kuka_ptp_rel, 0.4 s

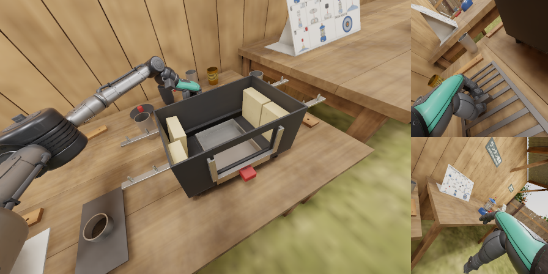R joints 89 132 -44 126 116 -36 5, 481 -441 313, 46 1 -89, 89 0 46, 96, tips 16 -13 123, 24 106 124, 6 106 126, -10 40 66, -21 39 59. L joints 102 45 -75 58 103 -60 -41, 743 288 23, 0 -1 -100, -70 71 -1, 6, tips 15 -34 124, 23 -55 125, 6 -55 126, -9 -40 59, -20 -37 55. Torso joints 49. Base. Head 20 23. Camera 274 32 389, 61 32 -72, 31 -94 -15

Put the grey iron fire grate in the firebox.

R: PTP_REL {A1 -0.14, A2 -0.05, A3 -0.01, A4 0.01, A5 -0.10, A6 0.09, A7 0.07}
L: PTP_REL {A1 3.28, A2 0.34, A3 1.36, A4 0.90, A5 -1.05, A6 -4.07, A7 2.37}
L: GRIP(0.0)
